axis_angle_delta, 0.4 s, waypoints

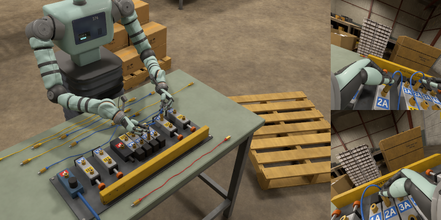R 633 -91 106, 50 77 -41, 84 -54 1, 0, tips 14 34 106, 14 46 106, 5 37 58. L 572 52 107, 39 -82 -41, -91 -43 0, 0, tips 20 -35 106, 14 -44 106, 6 -37 58. Base. Camera 1430 -713 1036, -57 52 -63, 66 75 2

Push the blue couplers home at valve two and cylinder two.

right position: 0.2 0.0 -1.3; rotation: -0.28 0.95 -0.11 1.2; gripper: 0.1; thumb: -0.1 1.1 -0.4; index: 0.1 -1.4 -0.5; middle: 0.0 0.0 -0.1
left position: 0.0 -0.1 0.1; rotation: 0.99 0.16 0.00 0.9; gripper: 1.1; thumb: -0.8 1.3 -0.2; index: -0.1 -1.3 -0.1; middle: 0.0 0.0 0.4
base: 0.0 0.0 0.0
